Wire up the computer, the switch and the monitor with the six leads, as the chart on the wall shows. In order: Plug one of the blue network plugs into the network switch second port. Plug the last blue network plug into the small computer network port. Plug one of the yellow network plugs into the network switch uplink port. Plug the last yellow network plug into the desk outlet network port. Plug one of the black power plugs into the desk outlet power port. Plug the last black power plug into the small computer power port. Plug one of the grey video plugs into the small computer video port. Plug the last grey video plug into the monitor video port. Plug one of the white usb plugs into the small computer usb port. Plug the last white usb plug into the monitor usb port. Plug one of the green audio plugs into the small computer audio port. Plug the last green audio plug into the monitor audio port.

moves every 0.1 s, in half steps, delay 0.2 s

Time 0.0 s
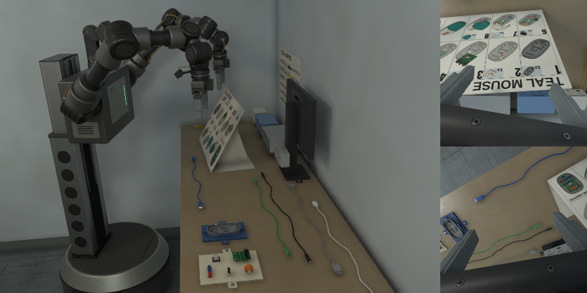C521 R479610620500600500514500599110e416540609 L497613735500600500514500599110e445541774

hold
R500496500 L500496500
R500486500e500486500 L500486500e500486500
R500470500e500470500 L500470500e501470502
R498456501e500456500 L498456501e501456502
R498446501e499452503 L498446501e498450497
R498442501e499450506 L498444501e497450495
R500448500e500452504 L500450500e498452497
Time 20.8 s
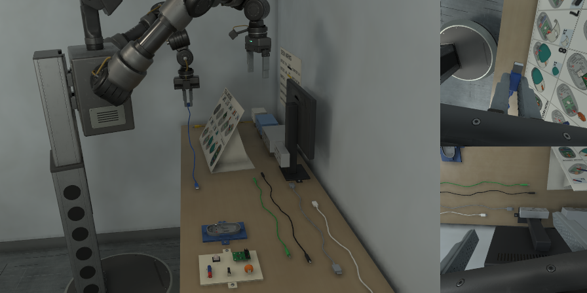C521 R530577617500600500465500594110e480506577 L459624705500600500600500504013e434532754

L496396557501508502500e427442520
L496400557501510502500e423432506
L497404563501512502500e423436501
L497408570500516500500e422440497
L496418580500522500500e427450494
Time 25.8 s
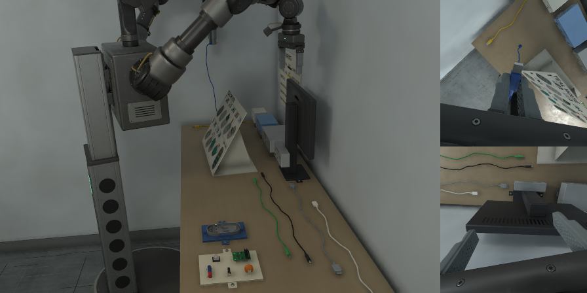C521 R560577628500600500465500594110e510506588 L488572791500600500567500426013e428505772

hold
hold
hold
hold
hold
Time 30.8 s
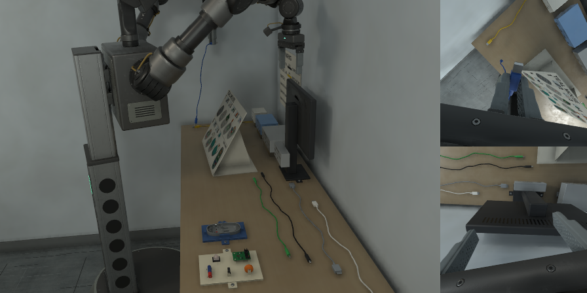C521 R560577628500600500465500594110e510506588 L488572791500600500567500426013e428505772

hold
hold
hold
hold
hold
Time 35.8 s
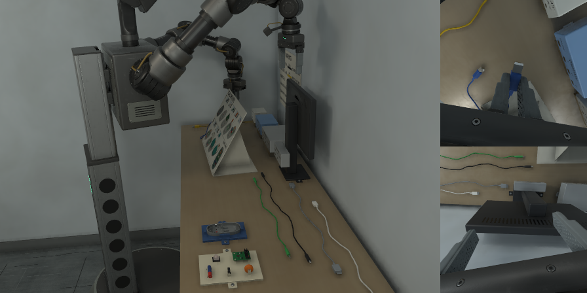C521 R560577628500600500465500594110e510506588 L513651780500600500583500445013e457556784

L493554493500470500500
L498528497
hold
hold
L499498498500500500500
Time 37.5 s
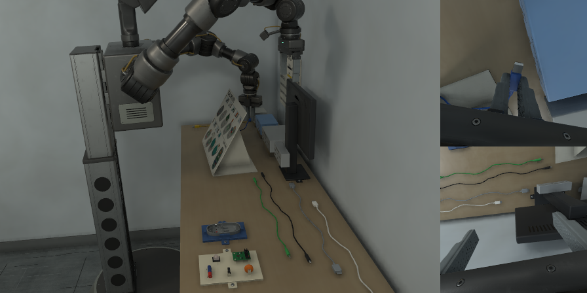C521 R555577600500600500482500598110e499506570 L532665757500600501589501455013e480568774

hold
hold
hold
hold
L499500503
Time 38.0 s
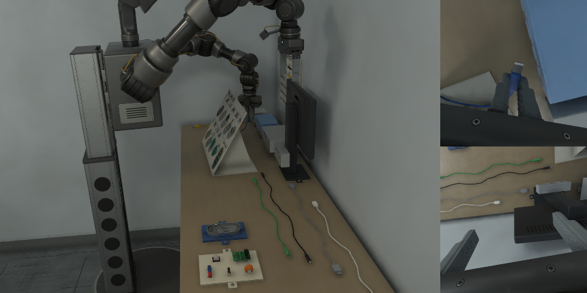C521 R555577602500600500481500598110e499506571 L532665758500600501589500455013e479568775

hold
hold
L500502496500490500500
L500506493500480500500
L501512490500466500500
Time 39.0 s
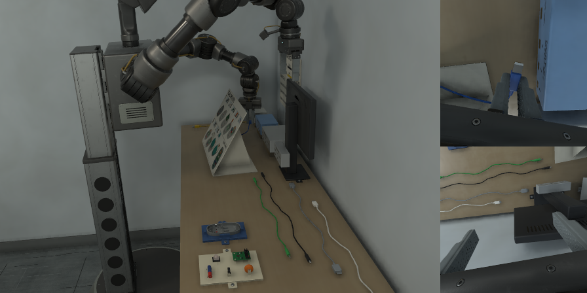C521 R555577602500600500481500598110e499506571 L532668755500600500599500485013e480572774

L500524486500442500500
L501522487500448500500
L502514492500468500500
L500506496
L499500498500498500500
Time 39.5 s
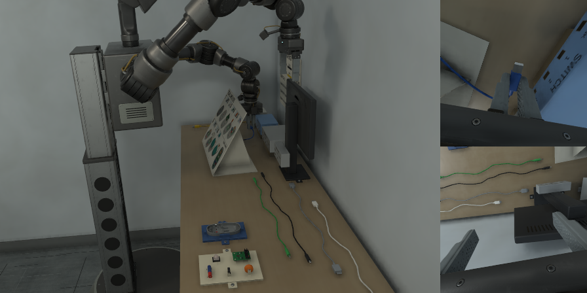C521 R555577602500600500481500598110e499506570 L532674751500600501593500536013e482579772

hold
hold
L499498503500514500500
L500498504500532500500e500486500
L500500507500552500500
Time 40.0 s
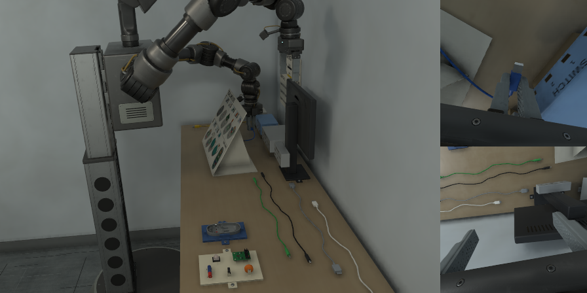C521 R555577602500600500481500598110e499506570 L532674751499600501591500540013e482580772

L500500507500564500500
L498500508500572500500
L499500510500576500500
L499500510500576500500
L498496508500574500500
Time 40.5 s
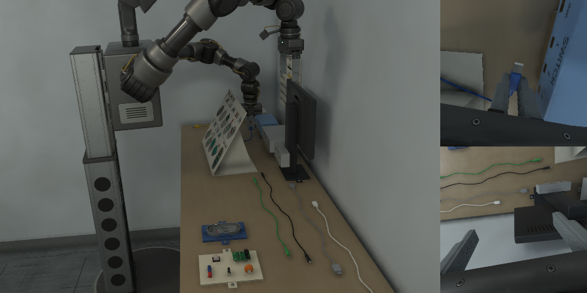C521 R555577602500600500481500598110e499506570 L532674753500600501600500491013e482577772

L496492509500574500500e499476503
L495492510500574500500e499472503
L495490508500574500500
L495492508500576500500
L496492509500574500500
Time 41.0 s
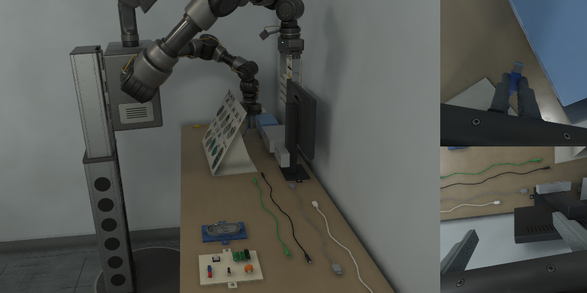C521 R555577601500600500481500598110e499506571 L531673755500600501574500433013e482572773

L496496509500572500500
L501504509500568500500e497506507
L505516508500560500500e502516499
L511526507500540500500e510518489
L517528504499520498500
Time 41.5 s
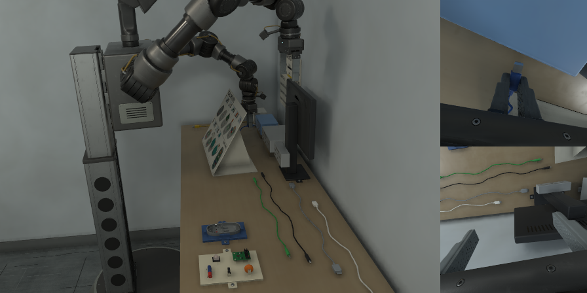C521 R555576601500600500481500598110e499506571 L531673757501600501522500402013e481569773

L510520501
L504508500500502500500
L500498500
hold
hold
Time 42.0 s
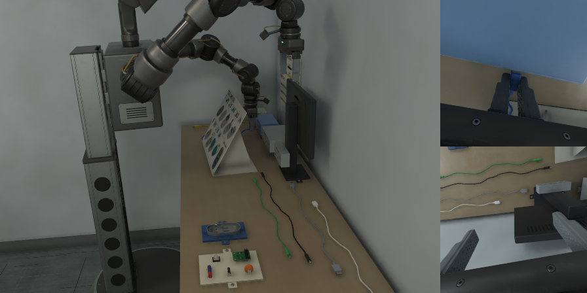C521 R555577602500600500481500598110e499506571 L533677758501600500508500400013e483573771

L500500500
hold
L503500501
L506500501
L508500502e502514499
L510500501e502518499
L510502501e504512495
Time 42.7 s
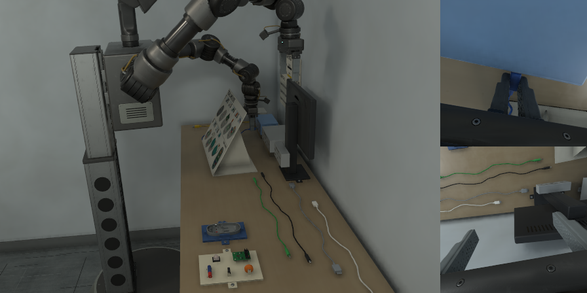C521 R555577602500600500481500598110e499506571 L534677758501600500507500400013e483573770

L513500501
L513500501
L514500500
L514500500
L515500502
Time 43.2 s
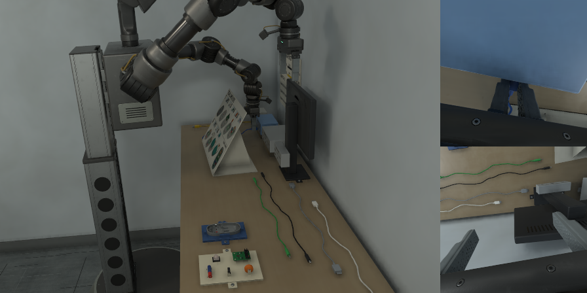C521 R554576602500600500481500598110e499506570 L536677758500600500508500400013e484575769

L518500503
L523500502
L525500503
L523500502
L525500503
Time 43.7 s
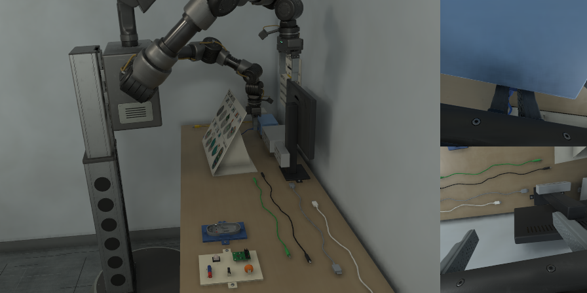C521 R554576602500600500481500598110e499506570 L538677758499600500508500400013e486576767

L530500502
L534502502
L506504501500500500500
hold
hold
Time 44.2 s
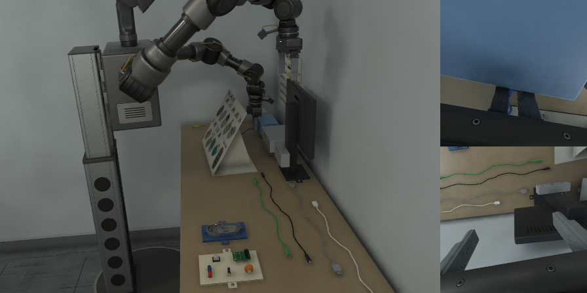C521 R553576601500600500481500598110e499506571 L538677758497600500508500400013e487577764

hold
hold
R504500502 L506504501
L503502501500500500500
R504502502
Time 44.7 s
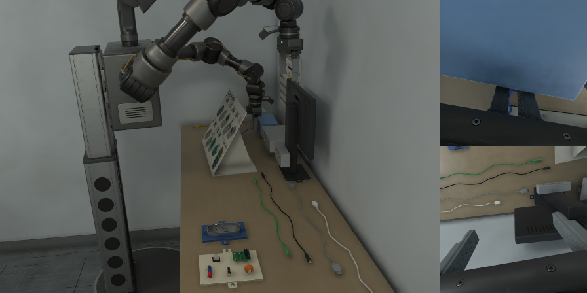C521 R554576601500600500482500598110e499506570 L538677758498600500507500400013e487576765

hold
hold
L500500500
hold
hold
hold
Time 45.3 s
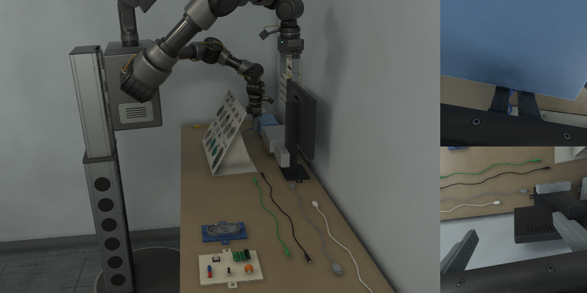C521 R555576602500600500481500598110e499506571 L538677758498600500507500400013e487576766

L500500500500500500510
hold
hold
hold
L500498500
L501486502
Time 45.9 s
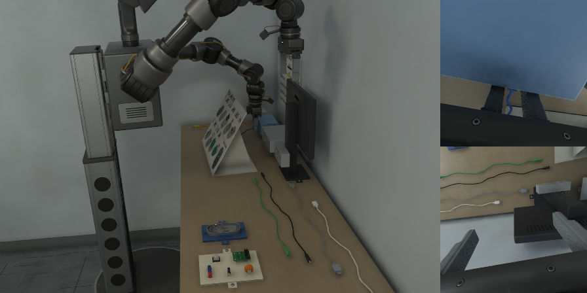C521 R555577602500600500481500598110e499506571 L538677759498600500508500400023e487576766

L504474502500498500500
L500468504500494500500
L494468509500490500500
L486474518500480500500
L478482528500468500500
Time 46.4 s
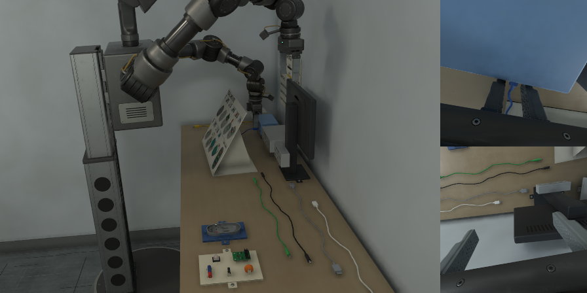C521 R555577602500600500481500598110e499506571 L538672759498600500510500401023e486573767

L468490539499454498500
L462494548499444498500
L456498554500438500500
L456498554500438500500
L457494551500440500500
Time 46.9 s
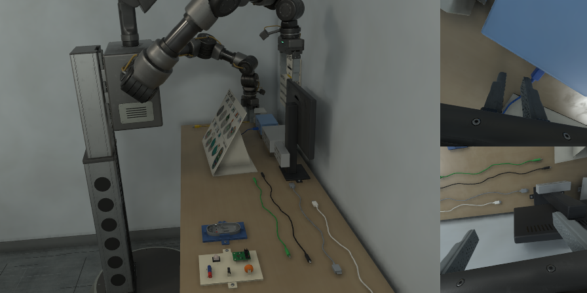C521 R555577602500600500481500598110e499506571 L532669767499600499539500408023e479571776

L461490546502446499500
L469490536502458499500
L478492526502470499500
L488496515500482500500
hold
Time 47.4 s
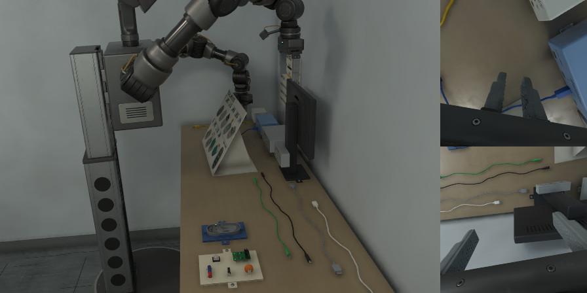C521 R555576602500600500481500598110e499506571 L522667779500600499577500437023e468572787

hold
hold
L500500500
B496500501
B484500506
B468500513
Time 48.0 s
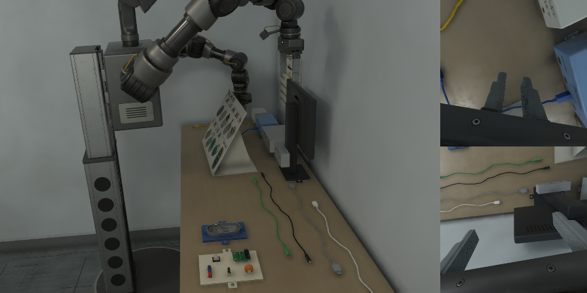C521 R555577602500600500481500598110e499506571 L521667781500600499582500443023e466572788

B456499519
B453499521
B458499518
B471500511
hold
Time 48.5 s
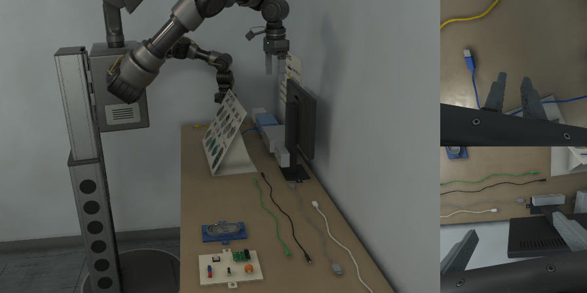C521 R540576606500600500477500597110e486506572 L497667783500600499585500447023e442572788

hold
hold
hold
hold
hold
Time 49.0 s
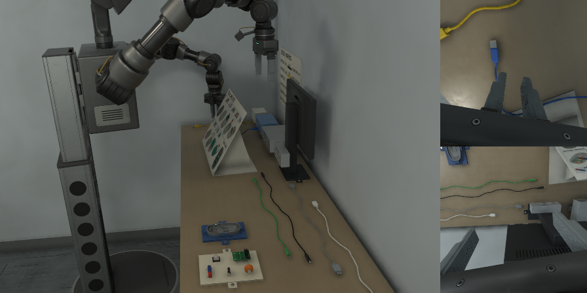C521 R535577607499600500475500597110e480506572 L489668783500600499586500449023e432572787

hold
hold
hold
hold
hold
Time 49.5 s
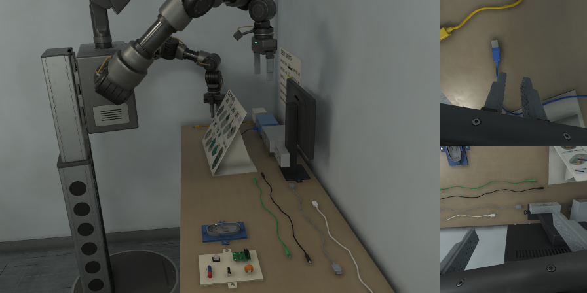C521 R534577607500600500475500597110e480506572 L488667783500600500586500449023e432572787

L493498504500494500500
L488498510500486500500
L478496521500474500500
L468496527500464500500
L468496527501466502500
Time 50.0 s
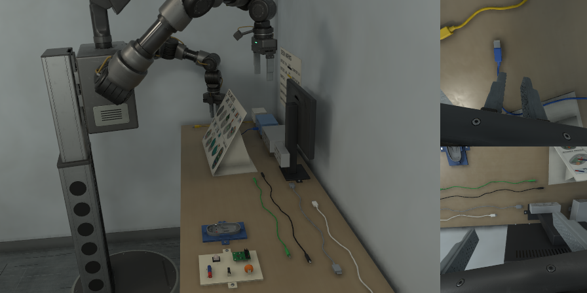C521 R533576607500600500475500597110e480506572 L487667784500600500587500451023e431572788

L476498522501472502500
L489498512500484500500
L498500504
hold
L500500500
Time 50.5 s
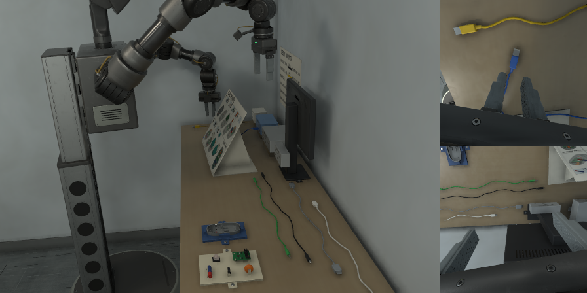C521 R533576607500600500475500597110e480506572 L481666790500600500597500475023e425573791

hold
L499512498
L499532498500502500500
L498554497
L496566498500502500500
L499568498502502499500
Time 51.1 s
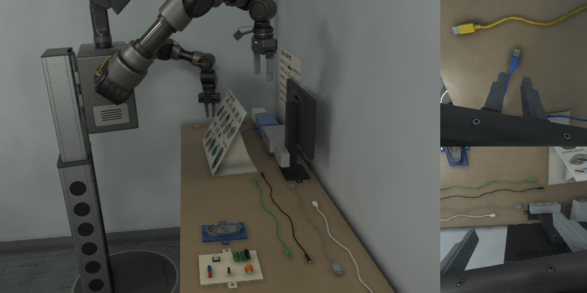C521 R534576607500600500475500597110e480506572 L481669790500600500597500475023e425574791

L500562500
L500548500
L500532500
L501520497
hold
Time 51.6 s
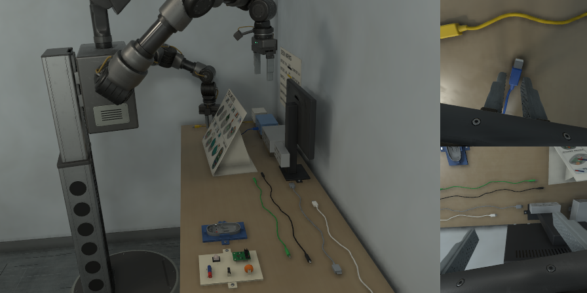C521 R534577607500600500475500597110e480506572 L480683790500600500597500474023e428583789

hold
hold
L498498501500500500477
hold
L500500500
hold
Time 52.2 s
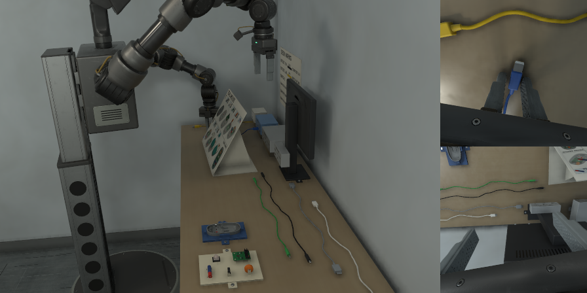C521 R534577607500600500475500597110e480506572 L480687789500600500597500474023e428585788

hold
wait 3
L503488498
L505474497
L510456494
L511446491e504464502
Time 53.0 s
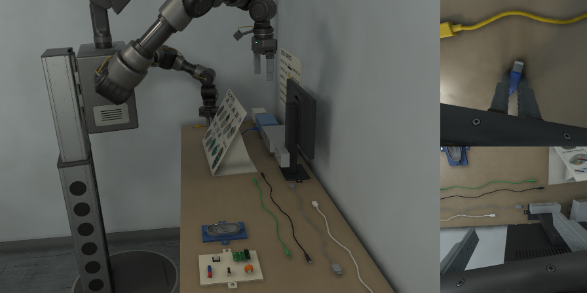C521 R534577607500600500475500597110e480506572 L480686789500600500596500474013e428585788

L511442488500502500500
L511444488
L509456492
L507468496
L502484496
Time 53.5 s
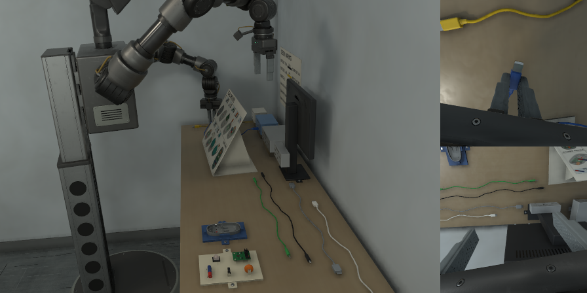C521 R534577607500600500475500597110e480506572 L483674787500600501596500473013e428577789

L502494499
hold
hold
B504500500
B517500500
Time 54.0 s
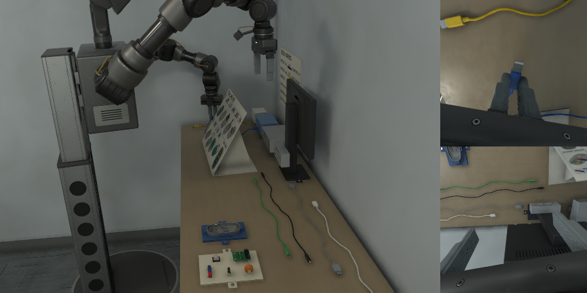C521 R534577607500600500475500597110e480506572 L484670786500600500596500473013e429575789

B532500500
B543500497
B546500496
B540499497
B525499498
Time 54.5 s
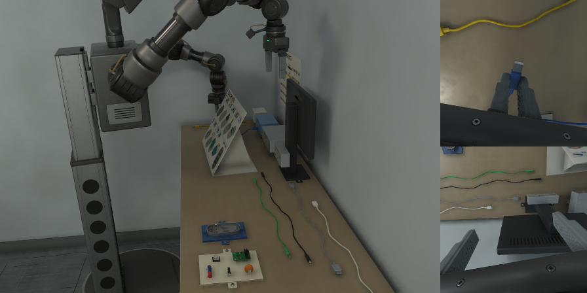C521 R544576611500600500474500597110e492506576 L493669790501600500596499474013e438575793

hold
hold
hold
hold
hold
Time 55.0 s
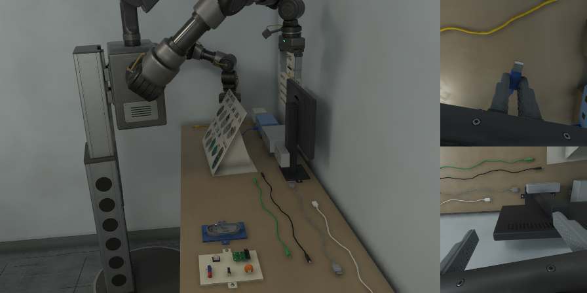C521 R556577613500600500475500597110e502506577 L507670792500600500596500473013e450574795

hold
hold
hold
hold
hold
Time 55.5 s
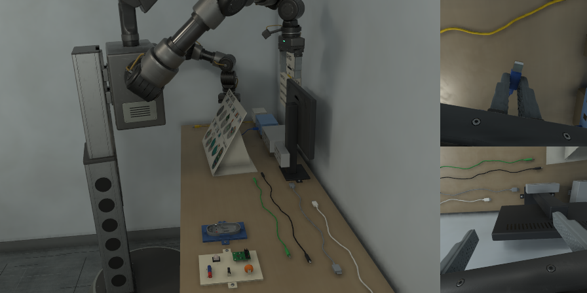C521 R557577614499600500474500597110e503506579 L507670793500600500596500473013e451575795

hold
B500500500
hold
hold
L510496482500494500500
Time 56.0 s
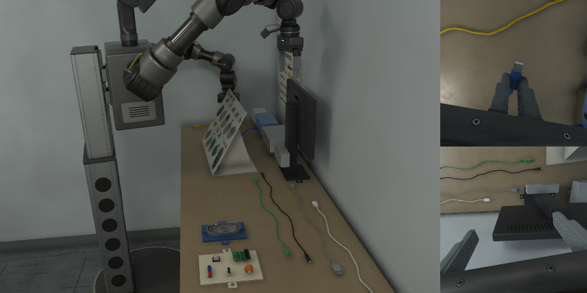C521 R556577614500600500474500597110e503506578 L506670793500600500596500473013e450575795

L527496464500488500500
L549496436500482500500
L563494416501476502500
L572492400501470502500
L575494398500468500500e585494432
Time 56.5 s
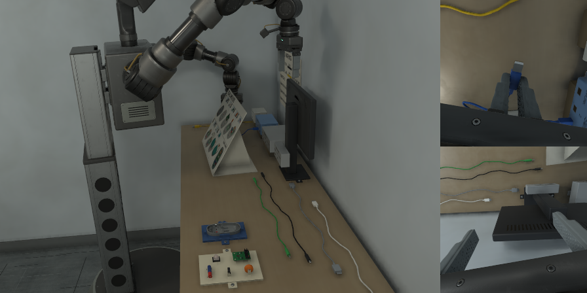C521 R556577614500600500474500597110e503506579 L512669784500600500598500482013e455575792

L574496396500470500500e582494424
L569494395502470499500e574492423
L557492391502472499500e566494425
L545490391499472498500e554490433
L532494393499474498500e547490435
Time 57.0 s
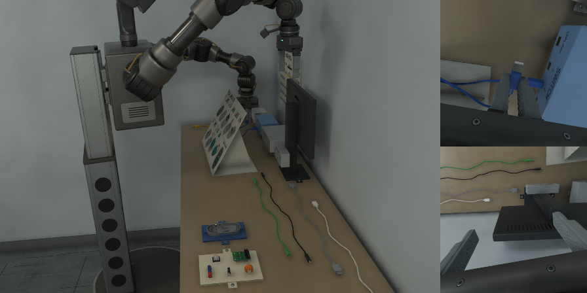C521 R556577614500600500474500597110e503506579 L529668758500600501600500509013e474575775

Re500500500 L522502392500476500500e541496434
L513514390500478500500e538508436
L507524391500478500500
L504526398498480501500
L500532410500482500500
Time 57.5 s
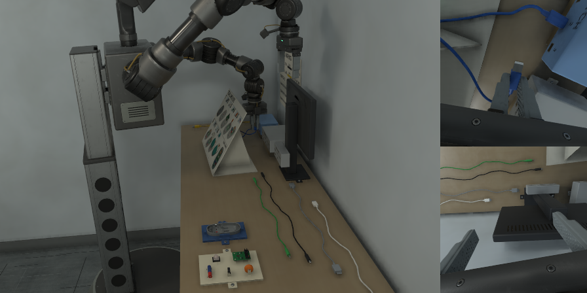C521 R556577613500600500474500597110e503506578 L535669731500600501596500530013e486574758

L498528430500486500500
L499520453500492500500
L498510478
hold
hold
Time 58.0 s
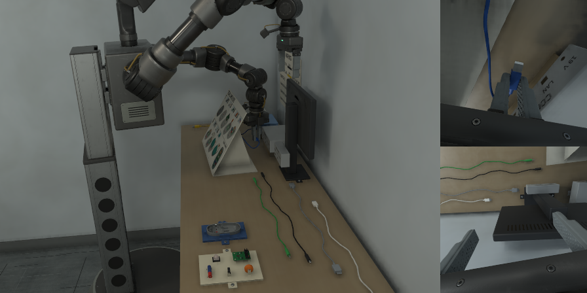C521 R556577613500600500474500597110e503506579 L535675713499600501591500541013e491581745

L500498500
hold
hold
L499498503500514500500
L498496504500530500500
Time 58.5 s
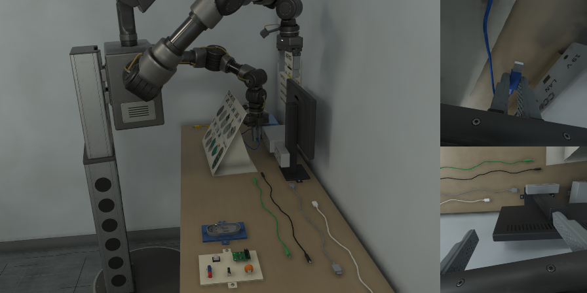C521 R556577614500600500474500597110e503506578 L535675713499600501591500541013e491581744

L499496506500548500500
L500498507500562500500
L501500509500572500500e500474500
L499498510501574497500e502474506
L498496508499574498500
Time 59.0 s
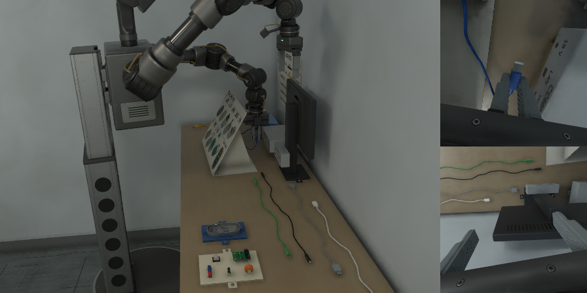C521 R556577614500600500474500597110e503506578 L535674714499600501599501512013e491579745

L495494508500574500500
L495492508500576500500
L494492509500576500500
L494490509500576500500
L494490509500574500500
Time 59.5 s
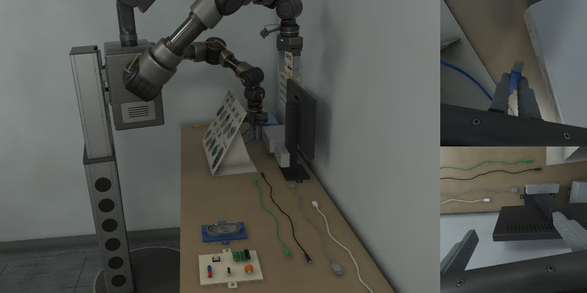C521 R556577614500600500474500597110e503506579 L535673716501600501583500444013e491573746

L495492508500574500500e499470503
L496498509500572500500e499474503
L500508507500568500500e499498503
L504518507500562500500e500516504
L511526507500542500500e501532497
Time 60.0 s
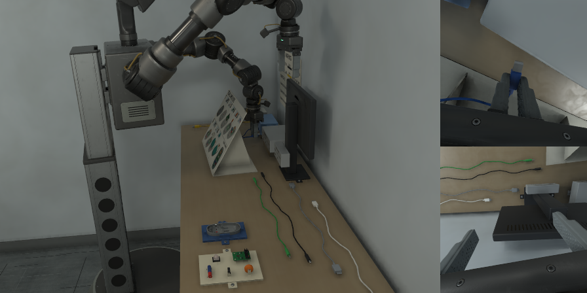C521 R556576614500600500474500597110e503506578 L533672718501600500533500406013e490567747

L518526505499520498500e504532495
L513518501e502524496
Le502510499
hold
L499498498500500500500
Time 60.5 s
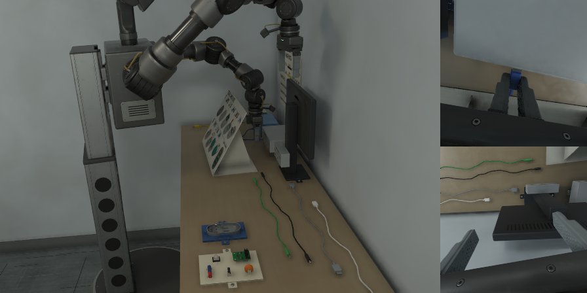C521 R556576614500600500474500597110e503506578 L536677720502600500509499400013e491573747

hold
L500500500
L503500501
L506500501
L508500502
L510500501
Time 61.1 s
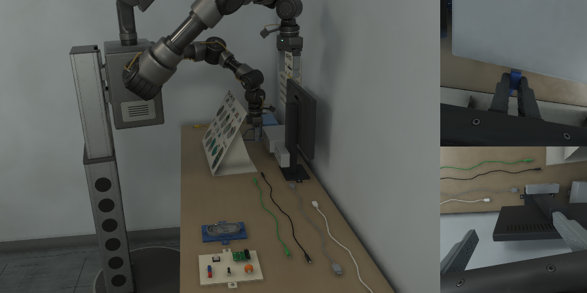C521 R556577614500600500474500597110e503506578 L536677719502600500508499400013e491573746

L512500500
L511500503
L513498501
L515498502
L515498502
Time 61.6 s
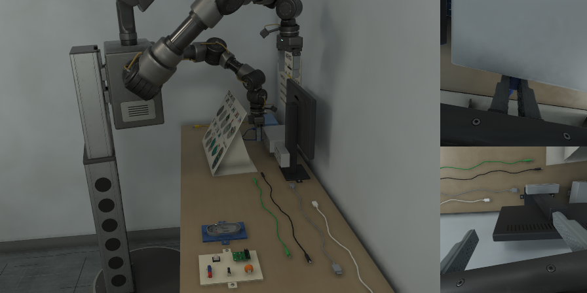C521 R556576614500600500474500597110e503506578 L538677719501600500509499400013e491574744

L515498502
L520500502
L523500502
L524500504
L523500502
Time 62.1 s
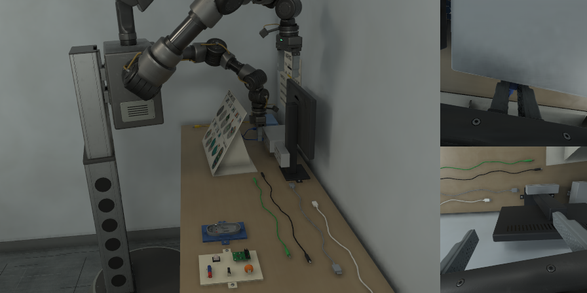C521 R555576614500600500474500597110e503506578 L540677720500600499509499400013e492575742

L527500505
L531500504501500494500
L506502501500500500500
L506502501500500496500
hold
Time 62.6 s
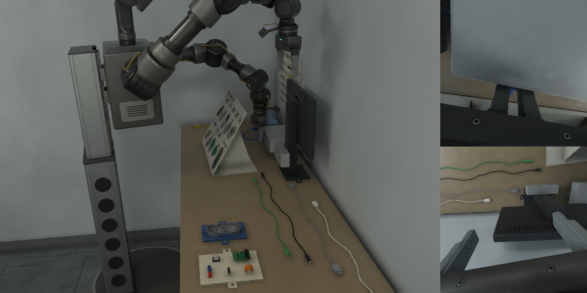C521 R555576614500600500474500597110e503506578 L541677720499600499508499400013e493576739

hold
hold
hold
L502502499500500500500
hold
